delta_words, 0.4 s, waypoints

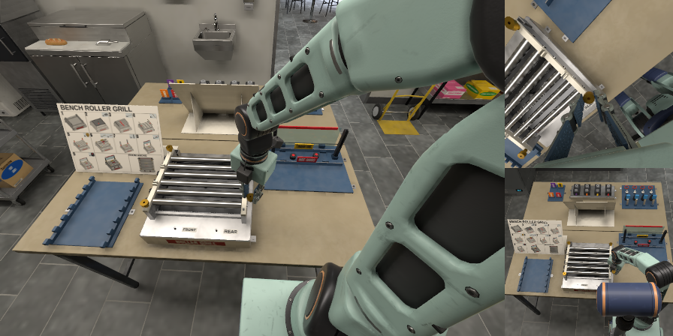R -4 509 328, -4 100 4, 86 6 -51, 25. Base. Head 3 50. Camera 716, 0 76 65, 100 0 0

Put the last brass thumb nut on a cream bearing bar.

R left 19 down 16 near 13 tipnear 1 ccw 3 close 10 B500500500
